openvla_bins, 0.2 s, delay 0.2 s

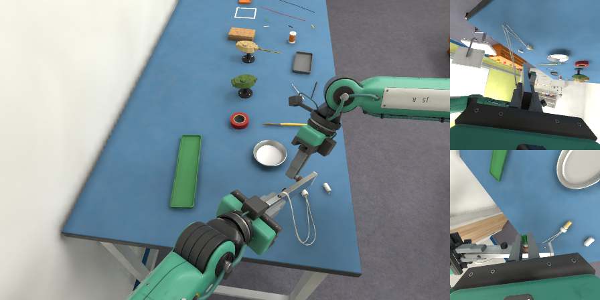R 163 52 697, -39 82 41, 59 -11 80, 11. L 102 106 599, 64 -23 73, -71 -55 45, 13. Camera 727, -3 -61 -79

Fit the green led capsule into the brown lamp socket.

124 126 131 128 128 128 0 129 129 127 126 132 131 1
